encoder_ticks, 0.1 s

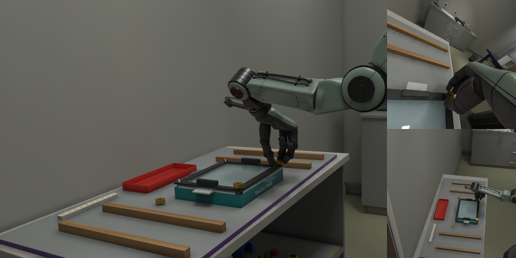R joints 31 30 69 -37 -107 99, 500 -403 80, 0 0 -100, -75 -66 0, 21, tips 19 36 149, 31 75 150, 8 77 150, -14 49 80. Torso joints 692. Base. Camera 454 878 370, 22 -96 -15, -97 -22 -6
2399,2395,2827,1623,825,3173,21,19,36,149,31,75,150,8,77,150,-14,49,80,692,0,0,2048

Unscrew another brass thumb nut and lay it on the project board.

2395,2346,2906,1609,877,3056,17,19,40,149,31,73,150,8,78,150,-14,49,80,692,0,0,2048
